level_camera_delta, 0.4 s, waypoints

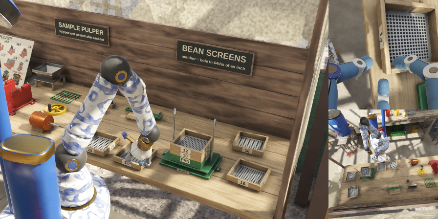R -94 985 1383, -25 83 49, 86 -4 51, 35, tips 0 -25 146, 21 13 146, -22 13 146. Base. Camera 1859, 1 47 88, 100 -3 0

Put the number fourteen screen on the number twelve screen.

R521495520530482478500t500500500i500500500m500500500 B500500500
